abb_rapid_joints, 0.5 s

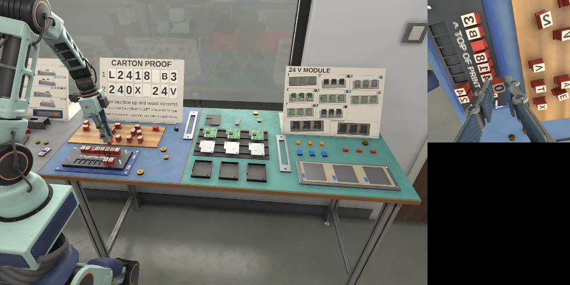R joints 21 30 25 113 -29 47 -69, 457 -40 80, -6 -15 -99, 100 3 -7, 20. Torso joints 336. Base. Camera -456 -591 746, 80 10 -59, 11 -99 -2
MoveAbsJ [20.5,29.7,25.1,113.4,-28.6,46.9,-69.0], vmax, fine, tool0;
g_MoveTo 20.1;
Set_torso [336.5];
Set_base [0.0,0.0,0.0];

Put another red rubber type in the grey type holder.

MoveAbsJ [14.6,24.5,22.9,126.1,-31.9,45.6,-57.7], vmax, fine, tool0;
g_MoveTo 10.5;
Set_base [0.0,-0.2,0.0];
